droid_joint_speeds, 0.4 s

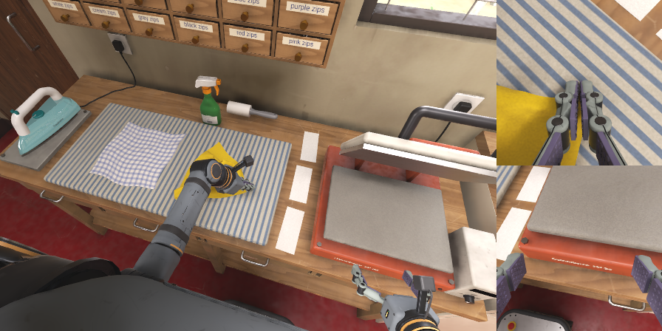R joints -60 40 134 -16 -22 -133, 325 -239 969, 77 17 -61, 19 -98 -4, 106. L joints 2 2 83 30 -61 126, 521 135 847, 41 -41 -82, -71 -71 0, 1. Torso joints 867. Camera 120 19 1589, 54 16 -83, 29 -96 0

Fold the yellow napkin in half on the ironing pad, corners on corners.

[0.00, 0.00, 0.00, 0.00, 0.00, -0.01, 0.00, 0.02, 0.01, 0.29, -0.09, -0.24, 0.23, 1.00, 0.000]
